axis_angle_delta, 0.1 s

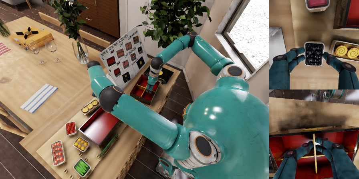R 440 -68 34, -1 6 -100, -23 97 6, 0, tips 0 -8 145, 12 9 147, -12 9 147. L 657 184 52, 0 -2 -100, -6 100 -2, 46, tips 0 31 145, 12 -32 146, -12 -32 147. Base. Camera 184 463 777, 36 -49 -79, -77 -64 4

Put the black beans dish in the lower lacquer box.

right position: 0.0 0.0 -0.1; rotation: -0.98 0.07 0.19 0.1; gripper: 0.4; thumb: 0.0 -0.2 0.0; index: 0.0 0.3 0.0; middle: 0.0 0.3 0.0
left position: -1.0 -0.7 2.9; rotation: 0.00 0.00 -1.00 3.0; gripper: 3.1; thumb: 0.0 -1.3 -0.3; index: 0.0 1.1 -0.2; middle: 0.0 1.1 -0.2
base: 0.0 0.0 0.0
